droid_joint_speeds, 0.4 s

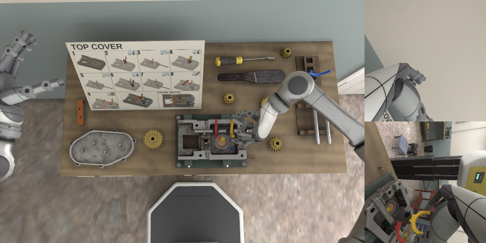R joints 38 50 -51 93 -59 85 23, 453 -107 168, 6 76 -64, -100 7 0, 36, tips 12 13 134, 16 82 136, 7 48 68, -11 46 60. L joints -21 92 9 125 -49 -20 -130, 549 348 509, 60 -80 9, -80 -60 3, 104, tips 9 10 133, 25 -112 135, 7 -113 135, -11 -113 131. Torso joints 818. Base. Camera 318 53 1051, 18 1 -98, -1 -100 -1

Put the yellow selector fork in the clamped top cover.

[0.00, -0.08, -0.07, -0.05, -0.07, 0.02, -0.08, 0.80, 0.000, 0.000, 0.000, 0.000, 0.000, 0.000, 0.000, 0.000, 0.000, 0.000, 0.000, 0.000, 0.00, 0.00, 0.00, 0.00, 0.00, 0.00, 0.00, 0.00, 0.000, 0.000, 0.000, 0.000, 0.000, 0.000, 0.000, 0.000, 0.000, 0.000, 0.000, 0.000, 0.000, 0.000, 0.000, 0.000]
